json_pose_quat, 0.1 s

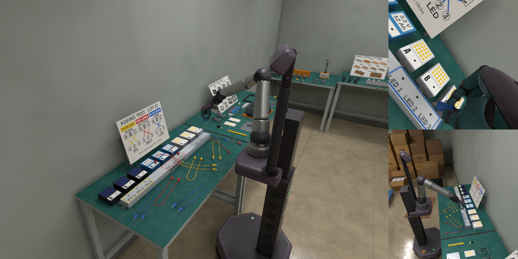R 527 -193 230, 3 -19 -98, 97 26 -2, 0, tips 17 39 123, 17 60 126, 7 45 62, -10 44 55, -22 42 50. Base. Camera -279 1302 1040, 46 -75 -47, -85 -52 0
{"arm": {"position": [0.527, -0.193, 0.230], "rotation": [0.073, 0.606, 0.790, -0.067], "gripper": 0.000, "thumb": [0.017, 0.039, 0.123], "index": [0.017, 0.060, 0.126], "middle": [0.007, 0.045, 0.062], "ring": [-0.010, 0.044, 0.055], "little": [-0.022, 0.042, 0.050]}, "base": [0.000, 0.000, 0.000]}

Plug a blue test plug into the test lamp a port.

{"arm": {"position": [0.565, -0.165, 0.209], "rotation": [0.118, 0.612, 0.776, -0.098], "thumb": [0.018, 0.052, 0.118], "index": [0.019, 0.045, 0.120], "middle": [0.007, 0.045, 0.063], "ring": [-0.010, 0.043, 0.056], "little": [-0.022, 0.042, 0.051]}}
